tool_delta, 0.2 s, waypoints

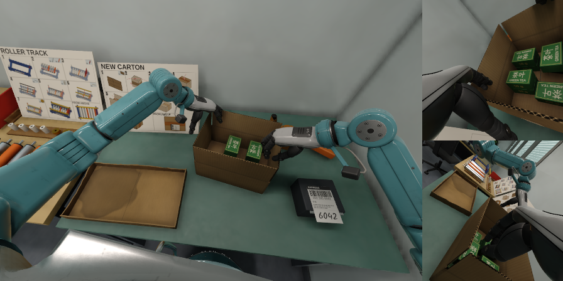R 175 415 267, -17 98 8, -89 -19 41, 7, tips 15 36 125, 21 57 126, 4 58 126. L -19 453 423, 0 100 0, -87 1 -49, 96, tips 15 12 123, 21 -106 124, 3 -106 125. Base. Head 12 52. Camera 623, 0 79 61, 100 0 0

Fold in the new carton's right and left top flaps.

R468475486488500500499t500500500i500500499m500500499 L511502499499500516500t500500500i500500500m500499500 B500500500 E499500
